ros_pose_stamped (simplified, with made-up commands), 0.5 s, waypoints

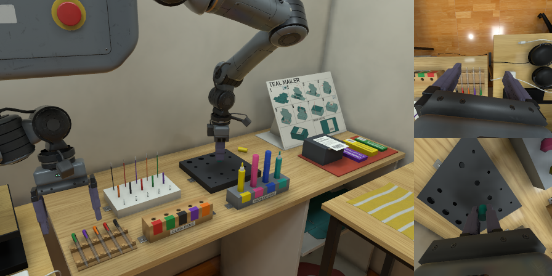R 292 -512 88, 1 -1 -100, -93 36 -1, 19. L -11 -13 170, -24 -6 -97, 4 100 -7, 94. Base. Camera -661 -22 624, 83 -38 -40, -41 -91 2
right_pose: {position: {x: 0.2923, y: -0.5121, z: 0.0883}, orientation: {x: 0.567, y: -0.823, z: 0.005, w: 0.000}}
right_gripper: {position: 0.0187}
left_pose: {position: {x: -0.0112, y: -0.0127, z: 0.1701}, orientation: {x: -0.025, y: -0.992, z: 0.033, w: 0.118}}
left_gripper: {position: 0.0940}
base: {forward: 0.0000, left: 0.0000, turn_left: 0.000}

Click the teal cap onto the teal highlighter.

right_pose: {position: {x: 0.1758, y: -0.6297, z: 0.1691}, orientation: {x: 0.568, y: -0.823, z: 0.000, w: 0.001}}
right_gripper: {position: 0.0004}
left_pose: {position: {x: -0.0113, y: -0.0127, z: 0.1701}, orientation: {x: -0.025, y: -0.992, z: 0.032, w: 0.118}}
base: {forward: -0.0001, left: 0.0000, turn_left: 0.000}
